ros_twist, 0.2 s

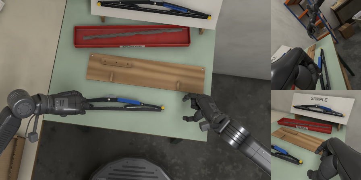R 402 -167 113, -3 56 -83, 100 5 0, 32, tips 15 14 125, 15 79 126, 6 44 74, -10 40 66, -22 39 59. L 359 188 140, 6 -29 -96, -17 94 -29, 0, tips 21 -44 80, 17 -48 125, 6 -43 74, -10 -41 66, -23 -38 60. Base. Camera 174 -1 1272, 24 1 -97, 7 -100 0

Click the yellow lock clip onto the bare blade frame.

right_twist: {linear: {x: 0.005, y: -0.016, z: 0.014}, angular: {x: 0.06, y: 0.00, z: 0.00}}
right_gripper: {position: 0.040}
right_thumb: {thumb_x: 0.000, thumb_y: -0.016, thumb_z: 0.000}
right_index: {index_x: 0.000, index_y: 0.015, index_z: 0.000}
right_middle: {middle_x: 0.000, middle_y: 0.000, middle_z: 0.000}
right_ring: {ring_x: 0.000, ring_y: 0.000, ring_z: 0.000}
right_little: {little_x: 0.000, little_y: 0.000, little_z: 0.000}
left_twist: {linear: {x: -0.001, y: 0.002, z: 0.013}, angular: {x: 0.00, y: 0.00, z: 0.00}}
left_gripper: {position: 0.000}
left_thumb: {thumb_x: 0.000, thumb_y: 0.000, thumb_z: 0.000}
left_index: {index_x: 0.000, index_y: 0.000, index_z: 0.000}
left_middle: {middle_x: 0.000, middle_y: 0.000, middle_z: 0.000}
left_ring: {ring_x: 0.000, ring_y: 0.000, ring_z: 0.000}
left_little: {little_x: 0.000, little_y: 0.000, little_z: 0.000}
cmd_vel: {linear: {x: 0.000, y: 0.000}, angular: {z: 0.00}}
